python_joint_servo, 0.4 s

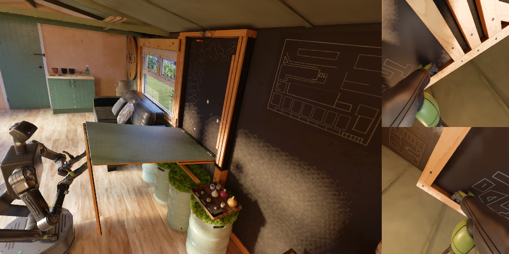R joints 26 36 -71 128 -108 -75 -81, 338 -124 884, -3 -4 100, 100 6 3, 96, tips 15 -36 106, 21 130 107, 2 133 107, -13 131 104, -30 124 85. L joints 32 34 -78 128 -104 -80 -88, 337 110 889, 0 4 100, -100 4 0, 96, tips 15 36 106, 22 -130 106, 3 -135 105, -12 -131 104, -31 -125 83. Torso joints 138. Base. Camera 400 -1579 1761, 49 79 -37, 87 -49 11
right.servo_j([0.446, 0.633, -1.231, 2.228, -1.888, -1.305, -1.411])
right.gripper.move(0.096)
right.move_thumb(0.015, -0.036, 0.106)
right.move_index(0.021, 0.130, 0.107)
right.move_middle(0.002, 0.133, 0.107)
right.move_ring(-0.013, 0.131, 0.104)
right.move_little(-0.030, 0.124, 0.085)
left.servo_j([0.563, 0.595, -1.365, 2.236, -1.811, -1.395, -1.532])
left.gripper.move(0.096)
left.move_thumb(0.015, 0.036, 0.106)
left.move_index(0.022, -0.130, 0.106)
left.move_middle(0.003, -0.135, 0.105)
left.move_ring(-0.012, -0.131, 0.104)
left.move_little(-0.031, -0.125, 0.083)
torso.move(0.138)
base.move(0.000, 0.000, 0.000)

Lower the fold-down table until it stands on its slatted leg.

right.servo_j([0.496, 0.601, -1.198, 2.163, -1.981, -1.360, -1.368])
right.move_index(0.021, 0.129, 0.107)
right.move_middle(0.016, 0.110, 0.118)
right.move_little(-0.031, 0.124, 0.084)
left.servo_j([0.619, 0.570, -1.332, 2.176, -1.915, -1.430, -1.473])
left.move_index(0.021, -0.128, 0.108)
left.move_middle(0.011, -0.106, 0.118)
left.move_ring(-0.013, -0.131, 0.104)
torso.move(0.140)
